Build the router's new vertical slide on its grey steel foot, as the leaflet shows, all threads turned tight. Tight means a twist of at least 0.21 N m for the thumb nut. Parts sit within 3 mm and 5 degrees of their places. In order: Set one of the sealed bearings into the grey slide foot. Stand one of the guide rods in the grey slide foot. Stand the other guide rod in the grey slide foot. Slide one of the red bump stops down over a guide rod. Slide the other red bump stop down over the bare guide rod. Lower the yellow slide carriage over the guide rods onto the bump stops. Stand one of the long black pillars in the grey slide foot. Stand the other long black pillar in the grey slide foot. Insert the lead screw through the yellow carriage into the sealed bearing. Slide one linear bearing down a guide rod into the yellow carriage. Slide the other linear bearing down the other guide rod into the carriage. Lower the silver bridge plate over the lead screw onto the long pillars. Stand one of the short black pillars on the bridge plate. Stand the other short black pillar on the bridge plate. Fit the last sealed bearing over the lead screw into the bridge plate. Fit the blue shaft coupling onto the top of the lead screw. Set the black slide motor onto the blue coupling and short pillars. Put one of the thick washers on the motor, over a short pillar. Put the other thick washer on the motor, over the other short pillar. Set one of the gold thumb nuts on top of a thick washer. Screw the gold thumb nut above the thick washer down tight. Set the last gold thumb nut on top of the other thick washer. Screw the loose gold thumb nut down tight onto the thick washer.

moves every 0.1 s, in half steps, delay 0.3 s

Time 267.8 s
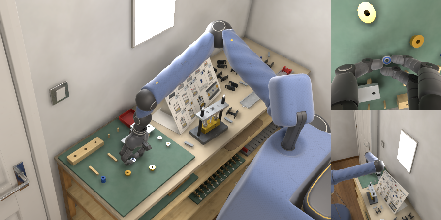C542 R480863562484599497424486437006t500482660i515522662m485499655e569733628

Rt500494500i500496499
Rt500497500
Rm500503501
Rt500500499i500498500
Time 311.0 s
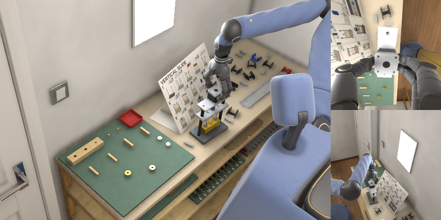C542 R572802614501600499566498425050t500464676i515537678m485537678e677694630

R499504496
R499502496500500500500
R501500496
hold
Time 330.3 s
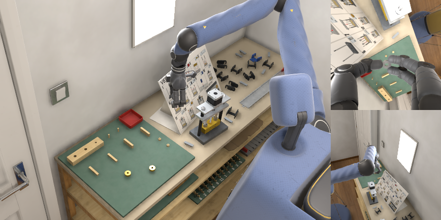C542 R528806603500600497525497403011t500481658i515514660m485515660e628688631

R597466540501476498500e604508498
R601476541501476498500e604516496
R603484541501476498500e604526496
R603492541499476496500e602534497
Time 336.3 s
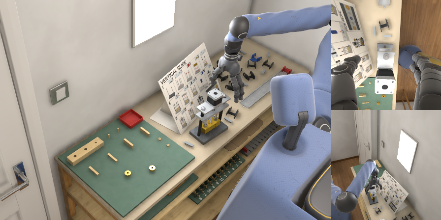C542 R586806627502600497566496425147t500416679i515585680m485585680e691704631

R482488481500498500500t500512500i500489500m500489500
R471484470500496500500t500511499i500489499m500489499
R461488461500496500500t500509499i500490499m500490499
R458494456500496500500t500507499i500489499m500489499e456474501
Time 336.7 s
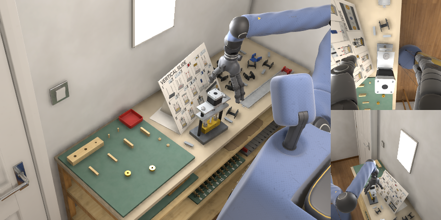C542 R586806626502600497566496425152t500410677i515588679m485588678e691703631

R458498456500494500500t500506500i500488500m500488500
R454498453500494500500t500506500i500488500m500487500
R446498445500494500500t500507500i500487500m500487500
R437502438499494502500t500508500i500487500m500487500e427476502
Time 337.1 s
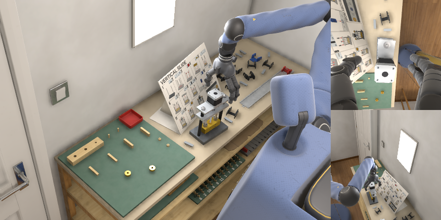C542 R578804619503600497568496427127t500424677i515573678m485573678e682697631

R427510430499492502500t500508500i500487500m500487500e415474501
R424518425499490502500t500509500i500487500m500487500e404480502
R423526422499490502500t500509500i500488500m500488500e398490504
R424534427499492502500t500510500i500488500m500488500e396498504
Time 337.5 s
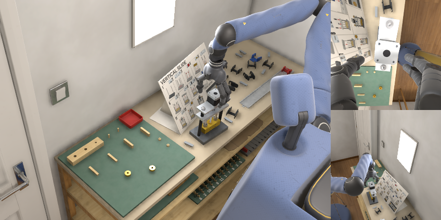C542 R566804608504600498572496430103t500432677i515558678m485558678e666691631

R427540430499492502500t500510500i500488500m500488500e394504502
R429544430498492501500t500510500i500488500m500488500e393510499
R431548431498492501500t500511500i500488500m500488500e393518497
R433554433499492502500t500512500i500490500m500490500e392524495
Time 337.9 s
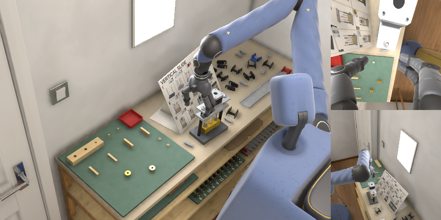C542 R549810593504600498576496435078t500443677i515543678m485543678e642686631

R432556435499492502500t500512500i500495500m500496500e390528492
R431554432499492502500t500512500i500497500m500497500e391530490
R433556433499492502500t500512500e392534485
R432556435499492502500t500502499i500498500m500498500e394538479
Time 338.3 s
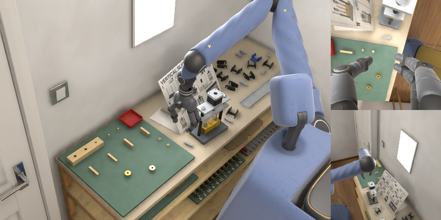C542 R534821578504600498580495440052t500455677i515529678m485529678e616688629

R432556435499492502500t500502499i500496500m500496500e397540475
R434554437499492502500t500501500i500501500m500501500e402542473
R437550440501494502500t500506500i500499500m500499500e408542472
R447542449501494502500t500505499i500499499e426536475
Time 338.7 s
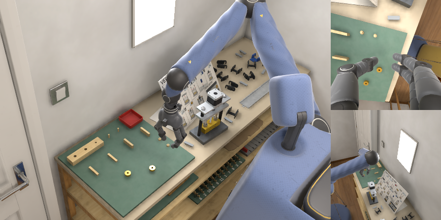C542 R520834564505600498583495445036t500468677i515527678m485527678e591694624

R462530463t500500501i500500501m500501500e451526483
R481518479499498502500t500502500i500498500m500498500
R492504490t500501500i500501500m500501500
Rt500502500i500501500
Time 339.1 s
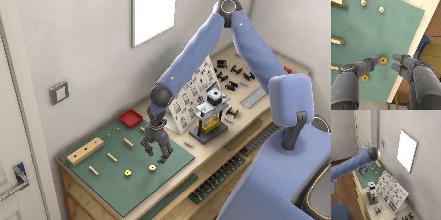C542 R506845552505600499586496449032t500471676i515525678m485525678e570701616

hold
hold
R497516495
R495532495
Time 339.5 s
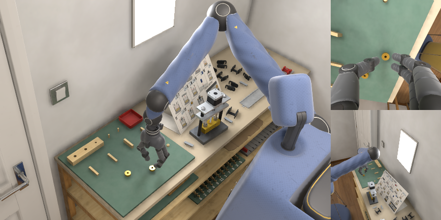C542 R503848549504600499587496450031t500473676i515525678m485526678e566703615

R495540495
R497538497
R499532498
R501522498e493516502
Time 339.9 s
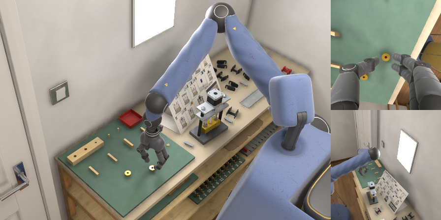C542 R503851549504600499587496450031t500473677i515526678m485526678e564706615

R501512496
hold
Rt500499500
hold
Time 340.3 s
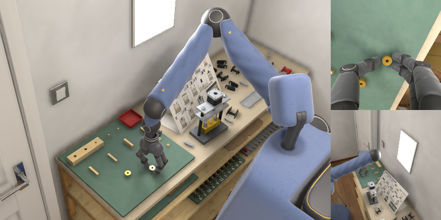C542 R502859549504600499587496450031t500473677i515526678m485526678e561711615

hold
Rt500503501i500495500m500495500
hold
Rt500504501i500495500
Rt500505500i500495500m500495500
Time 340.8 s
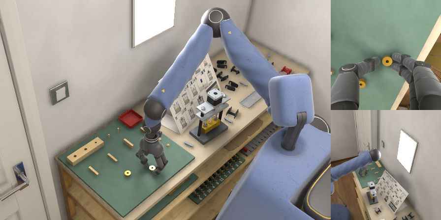C542 R502859549503600499587497450030t500473676i515526678m485526678e561711615

Rt500506500i500495500m500495500
Rt500506500i500495500
Rt500502500i500499500m500499500
Rt500504498i500497499m500498499
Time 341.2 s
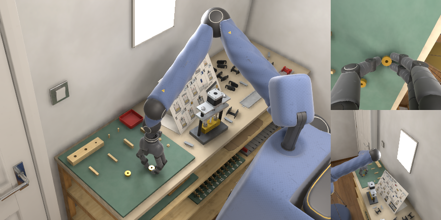C542 R502859549503600499587497450021t500477677i515520678m485521678e561711615

Rt500507497i500495498m500495498
Rt500509496i500494497
Rt500508497m500495498
Rt500508497i500494498m500494498
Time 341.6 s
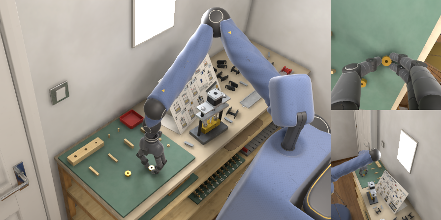C542 R502859549503600499587497450019t500477677i515519679m485520678e561711615

Rt500508498
hold
hold
R509480504
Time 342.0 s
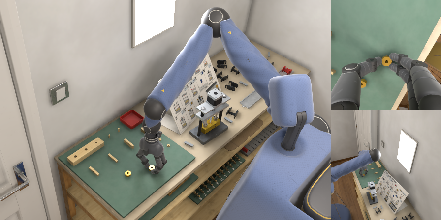C542 R502859549503600499587497450018t500479676i515518678m485519678e561711615

R516456510
R527428523
R539414533e577440522
R544408538e586436520
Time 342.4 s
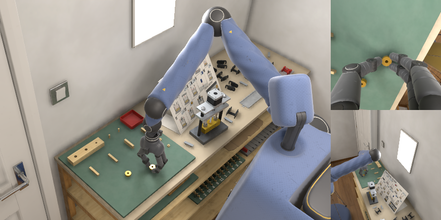C542 R503856550503600499587497450018t500479677i515519678m485519678e562710616

R545408541e592442522
R545410543e594446518
R547412543501498498500e595450514
R551418544e599456515
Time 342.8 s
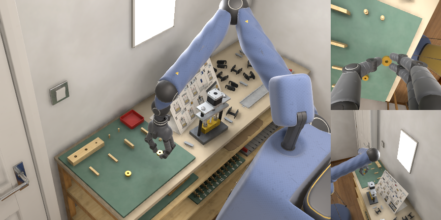C542 R512838557503600499587497450018t500479677i515519678m485519678e578698619

R553422549e601464516
R558432556e607472517
R565440560e609480516
R570452564e613490519
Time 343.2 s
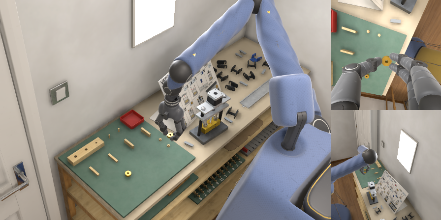C542 R522820568503600499587497451018t500479677i515519678m485519678e599686623

R572462566e611498518
R573474570501498498500e609506516
R575482571e606514515
R571490568e597522515
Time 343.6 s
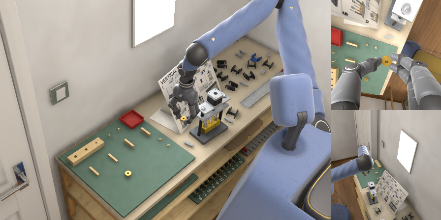C542 R537808581503600498587497451018t500479677i515519678m485519678e624682626

R564496562e588524512
R550498546e565522511
R532498529e542514507
R515498512
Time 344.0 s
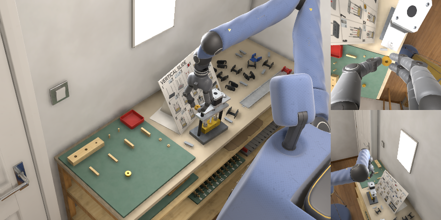C542 R552805597503600498588496452018t500479677i515519678m485519678e647684629

hold
hold
hold
R501498498
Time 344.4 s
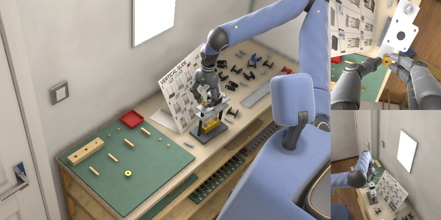C542 R559806603503600498588496452018t500479677i515519678m485519678e657687630

R501502498
R499506498
R499508498
R499508498
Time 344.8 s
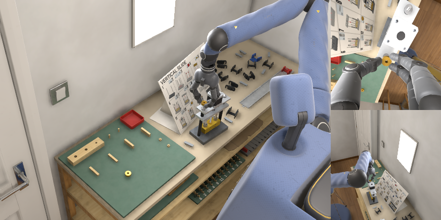C542 R559806603504600498588496452018t500479677i515519678m485519678e657687630

R501508498
R501508498
R501508496
R501496496
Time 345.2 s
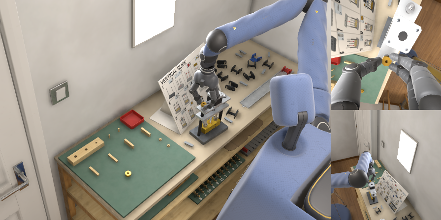C542 R558808603504600498588496452018t500479677i515518678m485519678e656688631

hold
hold
hold
hold
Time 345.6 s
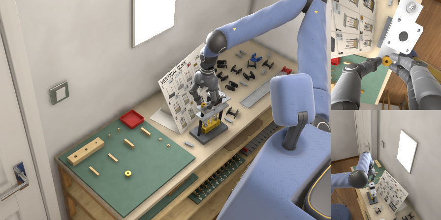C542 R559809603504600498588496452018t500479677i515519678m485519678e656689632

hold
R499492496
R499486496
R499482496
R499484496499500502500
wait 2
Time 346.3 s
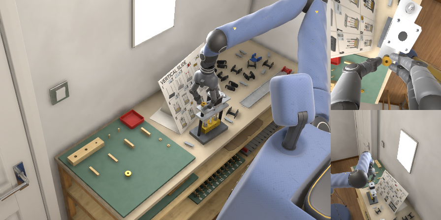C542 R559807603504600498588496452018t500479677i515519678m485519678e656688631

hold
R499498496
R501502496
R501506496
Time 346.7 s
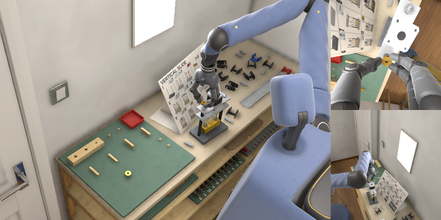C542 R558806603503600498588497452018t500479677i515519678m485519678e658688631

R501508496
R501508496
R501508496
R499508496
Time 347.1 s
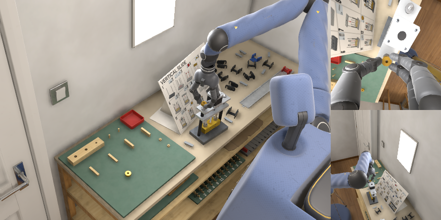C542 R559807603503600498588497452018t500479677i515519678m485519678e657689631

R499508498
R499504498
R501498496
hold
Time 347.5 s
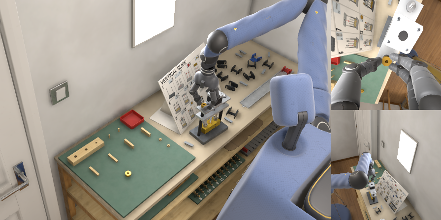C542 R559809603503600498588497452018t500479677i515519678m485519678e657690632

R501498498
hold
hold
hold
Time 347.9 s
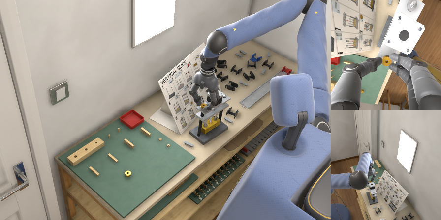C542 R559810603503600498588497452017t500479677i515519678m485519678e656690632

R501498498500502500500
R501498498502514501500
R501498498502526501500
R501498498500532500500
R501498498500532500500
R499498498500532500500
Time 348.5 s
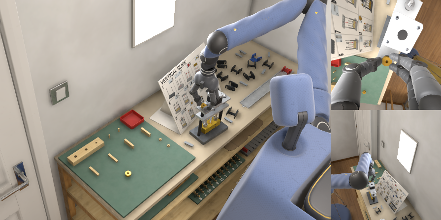C542 R559810603503600499584497446017t500479677i515518678m485519678e657690632

R499498498500532500500e508506502
R501498498500534500500
R501496496500530500500t500506498m500492498
R499498496500518500500
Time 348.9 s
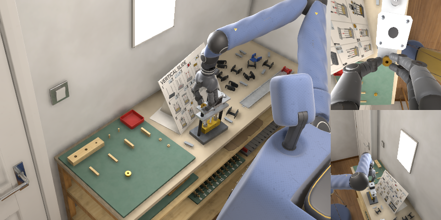C542 R559810603502600498569497427016t500480676i515517678m485519678e657692633

hold
hold
Rt500504498i500496499m500495498
Rt500502499i500499499m500498499
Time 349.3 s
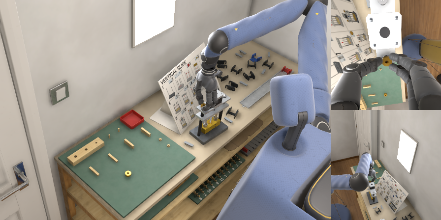C542 R559810603502600497555497417016t500480676i515517678m485519678e658692633

Rt500499500i500501500m500501500
Rt500498500i500502500m500502500
Rt500497500i500503500m500504500
Rt500496500i500504500m500505500
Rt500490500i500512500m500510500
hold
Rt500494500i500508500
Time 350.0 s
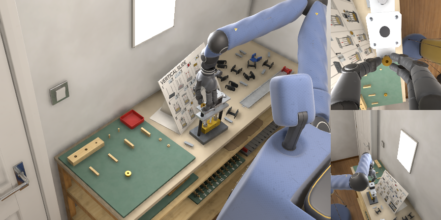C542 R559810603502600497555497417022t500477676i515520678m485522678e658692633

R501496498i500502500m500502500
hold
hold
hold
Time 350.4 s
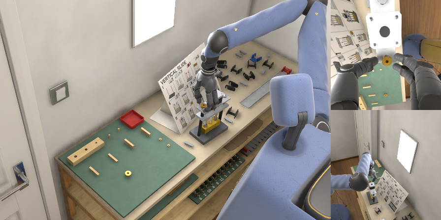C542 R559810603502600497555497417040t500468677i515531678m485530678e658692633

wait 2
R501498496502502501500
R502500494504502501500
R502500494505500503500
R502500494
hold
R501498498502500501500
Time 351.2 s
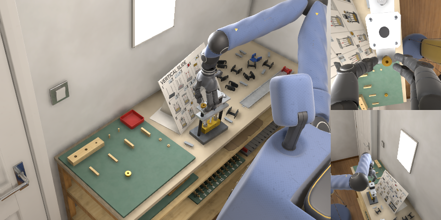C542 R559810603501600498554498416040t500468677i515530678m485530678e658692633

hold
hold
R496496466
R494496443e476486496
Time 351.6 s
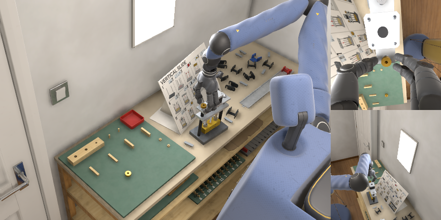C542 R559810603500600500555500416040t500468677i515530678m485530678e659693633

R497496462
R507496498
R517498515
R521498516t500504499
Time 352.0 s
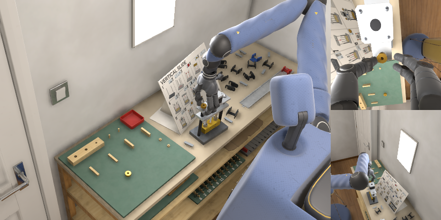C542 R558810597500600501555501416042t500466677i515530678m485530678e655690633

R522500510
R523498506t500507499
R524498502t500508499
R522496504t500509498
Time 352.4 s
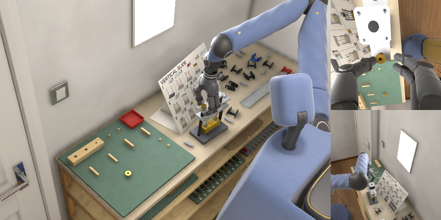C542 R560810599500600501555501417044t500464677i515530678m485530678e659692633

R495496526t500509498e508506502
R466496543t500508498e483502504
R454498527t500502500e466498504
R459500500t500497501e465496501
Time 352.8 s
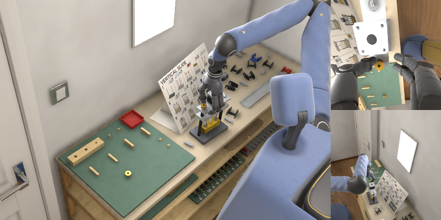C542 R565810601500600501555501416043t500465677i515530678m485530678e664694633

R468498481t500496501
R476496471m500494499
R498496450t500498500m500498499
R522498440i500494499m500499500
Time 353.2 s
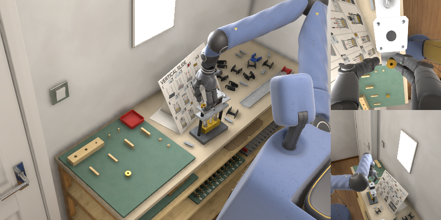C542 R557810606500600500555500416039t500472676i515531678m485535679e657692633

R528498464i500497499e525502500
R521498497i500499500
R517498513
R519498513
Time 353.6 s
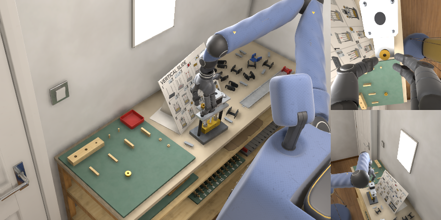C542 R557810597500600501555501416040t500468676i515531678m485530678e654691633

R522498510t500504500i500501500
R523498506t500506499
R526498503t500507499
R522498504t500508499
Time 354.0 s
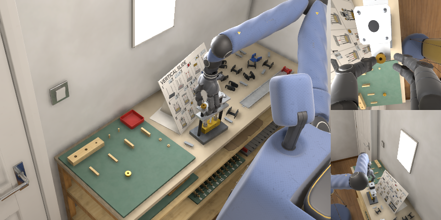C542 R560810599500600501555501417044t500464677i515530678m485530678e658692633

R495496526t500509498e508508502
R466496543t500508498e483502504
R456498528t500502499e468498504
R461498498t500497501
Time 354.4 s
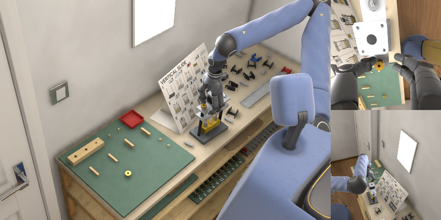C542 R565810601500600501555501416043t500465677i515531678m485530678e664694633

R466498481t500496501
R475498471m500494499
R500498452i500495499
R524496440i500494499m500499500e511496497
